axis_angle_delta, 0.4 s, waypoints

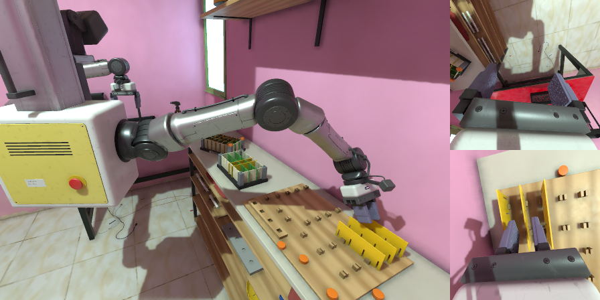R -70 -882 108, -53 -23 -82, -41 91 0, 26. L 449 12 336, 0 0 -100, 0 100 0, 94. Base. Camera -563 -456 557, 91 0 -41, 0 -100 -1

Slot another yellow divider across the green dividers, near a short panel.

right position: -2.1 -1.2 -3.3
